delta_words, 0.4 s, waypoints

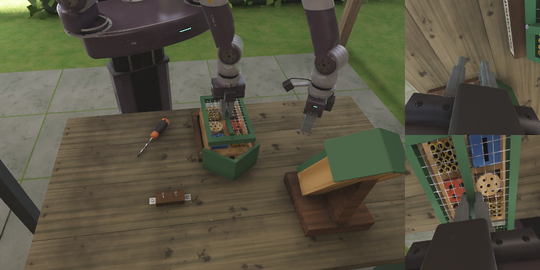R 79 627 716, 1 100 0, -99 1 -12, 12. L 323 618 652, -1 100 0, -39 -1 -92, 25. Base. Camera 763, 0 71 70, 100 0 0

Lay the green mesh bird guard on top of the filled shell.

R left 2 down 1 close 5 L left 1 up 1 near 1 B500500500
